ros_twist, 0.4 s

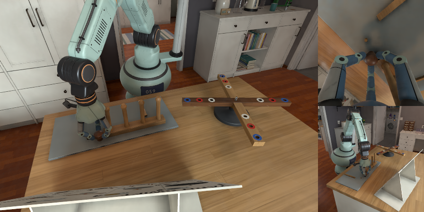R 415 -321 40, 0 0 -100, -41 91 0, 29, tips 0 -22 147, 20 11 146, -20 11 146. Base. Camera 896 -249 515, -74 25 -63, 32 95 0

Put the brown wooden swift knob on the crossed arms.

twist: {linear: {x: 0.000, y: 0.000, z: 0.000}, angular: {x: 0.00, y: 0.00, z: 0.00}}
gripper: {position: 0.011}
thumb: {thumb_x: 0.000, thumb_y: 0.048, thumb_z: -0.027}
index: {index_x: -0.060, index_y: -0.034, index_z: -0.040}
middle: {middle_x: 0.057, middle_y: -0.032, middle_z: -0.038}
cmd_vel: {linear: {x: 0.000, y: 0.000}, angular: {z: 0.000}}
